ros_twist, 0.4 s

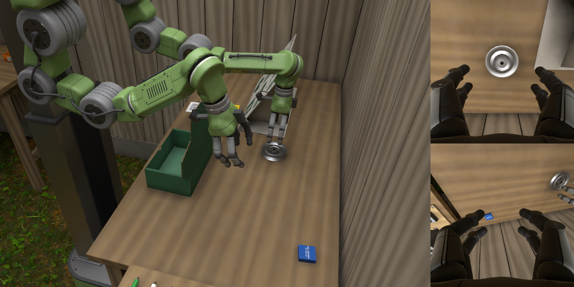R 530 -180 1055, 32 14 -94, 7 98 17, 60, tips 18 -38 147, 18 38 147, -18 38 147, -18 -38 147. L 599 183 889, -1 0 -100, 3 100 0, 115, tips 18 65 147, 18 -65 147, -18 -65 147, -18 65 147. Base. Camera 669 -886 1640, -22 76 -61, 96 28 0

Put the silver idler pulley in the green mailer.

right_twist: {linear: {x: 0.000, y: 0.000, z: 0.000}, angular: {x: 0.00, y: 0.00, z: 0.00}}
right_gripper: {position: 0.060}
right_thumb: {thumb_x: 0.000, thumb_y: 0.000, thumb_z: 0.000}
right_index: {index_x: 0.000, index_y: 0.000, index_z: 0.000}
right_middle: {middle_x: 0.000, middle_y: 0.000, middle_z: 0.000}
right_ring: {ring_x: 0.000, ring_y: 0.000, ring_z: 0.000}
left_twist: {linear: {x: -0.001, y: 0.000, z: -0.035}, angular: {x: 0.00, y: 0.00, z: 0.00}}
left_gripper: {position: 0.115}
left_thumb: {thumb_x: 0.000, thumb_y: 0.000, thumb_z: 0.000}
left_index: {index_x: 0.000, index_y: 0.000, index_z: 0.000}
left_middle: {middle_x: 0.000, middle_y: 0.000, middle_z: 0.000}
left_ring: {ring_x: 0.000, ring_y: 0.000, ring_z: 0.000}
cmd_vel: {linear: {x: 0.000, y: 0.000}, angular: {z: 0.000}}
